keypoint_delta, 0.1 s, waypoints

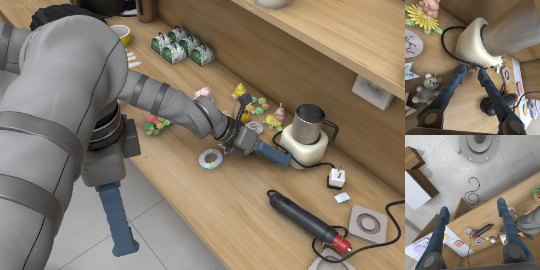R -119 463 277, 0 100 0, -28 0 96, 124. L 202 737 577, 80 59 0, 42 -57 -70, 30. Camera 767, 1 75 66, 100 -1 0

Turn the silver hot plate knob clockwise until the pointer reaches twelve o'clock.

R500500500 L500503504503491493501500497
